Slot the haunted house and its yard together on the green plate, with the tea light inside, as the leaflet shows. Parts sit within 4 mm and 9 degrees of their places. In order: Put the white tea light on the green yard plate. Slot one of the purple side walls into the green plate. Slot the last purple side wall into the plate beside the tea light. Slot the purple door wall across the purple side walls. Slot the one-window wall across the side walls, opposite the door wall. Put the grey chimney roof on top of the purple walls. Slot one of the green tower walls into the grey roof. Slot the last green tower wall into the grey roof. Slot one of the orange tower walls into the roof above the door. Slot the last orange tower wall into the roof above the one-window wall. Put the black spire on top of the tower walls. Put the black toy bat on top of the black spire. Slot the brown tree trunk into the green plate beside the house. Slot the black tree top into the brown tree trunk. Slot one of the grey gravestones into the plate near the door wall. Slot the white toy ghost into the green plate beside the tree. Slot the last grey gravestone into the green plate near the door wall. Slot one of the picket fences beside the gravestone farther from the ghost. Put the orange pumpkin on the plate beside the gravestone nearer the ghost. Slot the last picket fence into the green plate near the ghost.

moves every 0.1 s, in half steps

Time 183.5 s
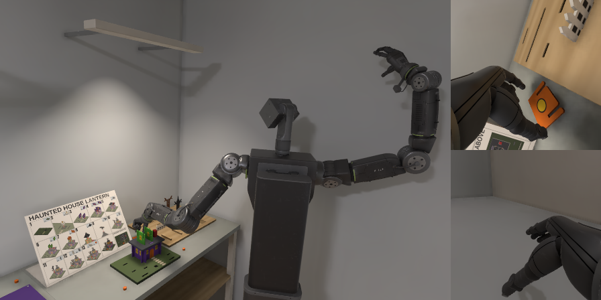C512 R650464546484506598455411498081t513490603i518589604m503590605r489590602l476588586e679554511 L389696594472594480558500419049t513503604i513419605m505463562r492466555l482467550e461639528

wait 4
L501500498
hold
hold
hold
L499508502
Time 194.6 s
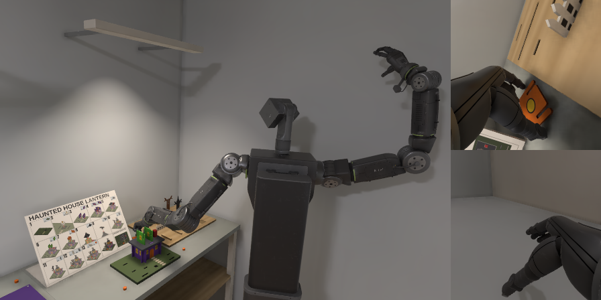C512 R650464546484506598455411498081t513490603i518589604m503590605r489590602l476588586e679554512 L390701595472594480560500420050t512503604i513418605m505463562r492466555l482468550e460639530

L500502500
hold
Lt500494500i500505500
Lt501489500i500511500
Lt501495501i500503501
Lt501491501i500508501m500500497r500500498l500500498
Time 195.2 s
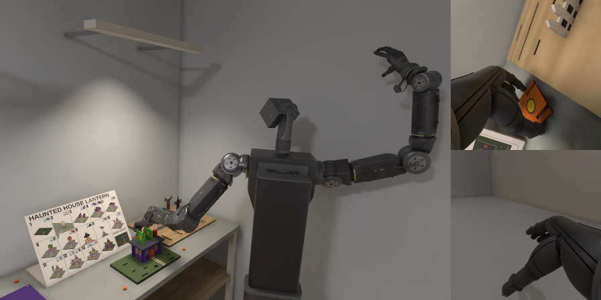C512 R651464545484506598455411498081t513490603i518589604m503590605r489590602l476588586e679554512 L390701595472594480559501420042t512498605i512423606m505463562r492466555l482468550e460639530

Lt501491500i501507500
Lr500500497l501500498
Lm500500497l501500498
Lr500500498
Lm500500497r500500498l500500498
Lt502494501m500500497r500500498l500500498
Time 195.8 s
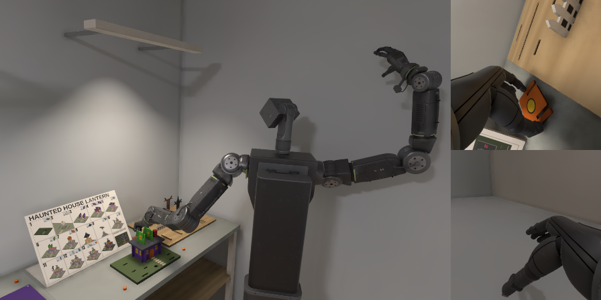C512 R651464545484506598455411498081t513490603i518589604m503590605r489590602l476588586e679554512 L390701595472594480559501420038t511495604i512426605m505463557r492466552l483467547e460639530

L500502500
L500500500r500499498l500499498
L498496499
L498490499t502493499i501507500m500499499
